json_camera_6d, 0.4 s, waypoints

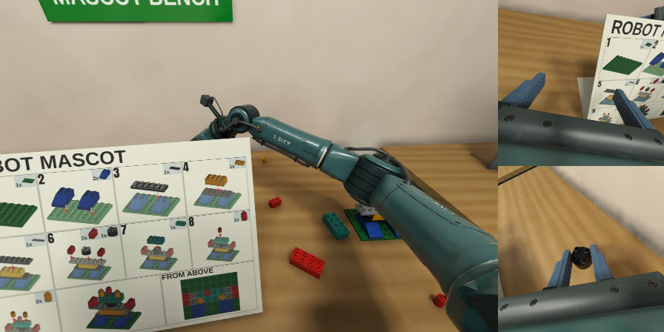R -175 -52 604, -78 29 55, 34 -53 77, 30. L -442 95 226, 10 1 99, 99 8 -10, 110. Base. Camera 414, 0 -82 -57
{"right": {"position": [-0.175, -0.052, 0.604], "rotation": [-0.516, -0.795, -0.320, 0.344, -0.534, 0.773], "gripper": 0.030}, "left": {"position": [-0.442, 0.095, 0.226], "rotation": [0.079, -0.997, 0.003, 0.991, 0.079, -0.104], "gripper": 0.110}, "base": [0.000, 0.000, 0.000]}

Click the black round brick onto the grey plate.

{"right": {"position": [-0.111, -0.081, 0.536], "rotation": [-0.470, -0.851, -0.236, 0.519, -0.483, 0.706], "gripper": 0.000}, "left": {"position": [-0.442, 0.095, 0.226], "rotation": [0.079, -0.997, 0.003, 0.992, 0.079, -0.103], "gripper": 0.110}, "base": [0.000, 0.000, 0.000]}
